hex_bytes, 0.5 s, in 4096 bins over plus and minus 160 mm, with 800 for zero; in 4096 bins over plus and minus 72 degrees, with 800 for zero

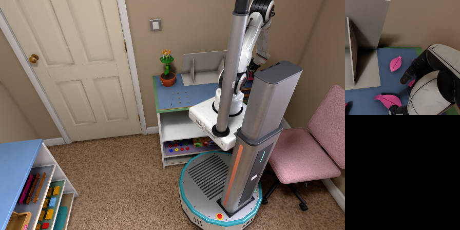R 518 891 1452, -30 94 15, 41 -2 91, 34, tips 21 28 177, 21 105 178, 9 62 105, -14 57 94, -31 55 85. Base. Camera 1766, -2 67 74, 100 4 0

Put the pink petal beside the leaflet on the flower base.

73480998082B82B802C0D800800800800800800800800800800800800800800800800800800
